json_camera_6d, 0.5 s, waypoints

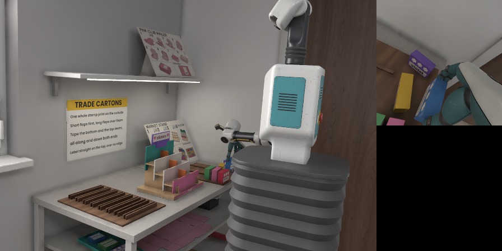R 250 184 1961, -17 96 23, 58 -9 81, 80, tips 15 -2 125, 23 93 126, 7 93 125, -10 42 56, -22 42 51. Base. Camera 575, 6 -99 -15
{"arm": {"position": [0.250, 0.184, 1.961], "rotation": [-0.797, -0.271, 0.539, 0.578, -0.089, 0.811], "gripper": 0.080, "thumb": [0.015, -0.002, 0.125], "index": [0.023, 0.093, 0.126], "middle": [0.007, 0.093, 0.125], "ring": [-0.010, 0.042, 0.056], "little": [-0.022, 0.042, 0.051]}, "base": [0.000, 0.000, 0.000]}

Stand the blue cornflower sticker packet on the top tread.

{"arm": {"position": [0.182, 0.119, 1.917], "rotation": [-0.806, -0.272, 0.526, 0.566, -0.092, 0.819], "gripper": 0.065, "thumb": [0.015, 0.008, 0.126], "index": [0.024, 0.087, 0.127], "middle": [0.007, 0.088, 0.125], "ring": [-0.011, 0.042, 0.057], "little": [-0.021, 0.042, 0.051]}, "base": [0.000, 0.000, 0.000]}
